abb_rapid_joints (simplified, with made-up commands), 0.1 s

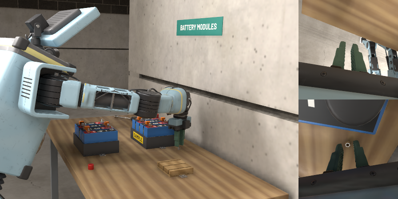R joints 106 31 -82 55 81 -87 -72, 652 -303 30, 0 -1 -100, 100 10 0, 23. L joints 141 82 -97 126 -77 101 -143, 369 385 197, -1 0 -100, -15 -99 0, 13. Torso joints 402. Base. Camera -467 -1329 495, 66 73 -17, 74 -67 3
T_ROB_R: MoveAbsJ [106.3,30.9,-81.9,55.1,80.6,-87.1,-71.8], v10, fine, tool0;
T_ROB_R: g_MoveTo 22.8;
T_ROB_L: MoveAbsJ [140.8,81.6,-97.5,125.6,-77.5,101.2,-143.4], v10, fine, tool0;
T_ROB_L: g_MoveTo 13.4;
Set_torso [401.6];
Set_base [0.0,0.0,0.0];

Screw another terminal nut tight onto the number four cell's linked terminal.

T_ROB_R: MoveAbsJ [104.9,30.9,-82.0,54.7,80.1,-85.7,-74.1], v150, fine, tool0;
